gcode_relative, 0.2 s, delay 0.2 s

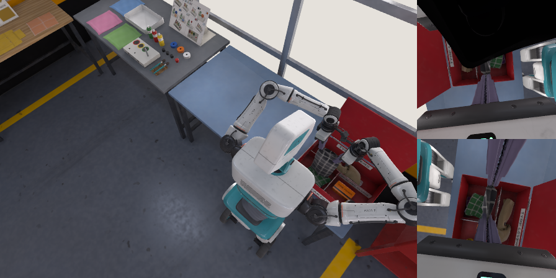R 406 -181 237, 1 21 -98, 100 -3 0, 3. L 410 -81 268, 0 -14 -99, -100 3 0, 3. Base. Camera -379 -138 1489, 30 39 -87, 69 -72 -8

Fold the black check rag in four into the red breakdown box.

T1 G91 G1 X-16.9 Y-0.9 Z-7.0 A0.0 B0.0 C0.0 S0.4
T2 G91 G1 X-17.0 Y-0.2 Z-8.0 A0.0 B0.0 C0.0 S5.3
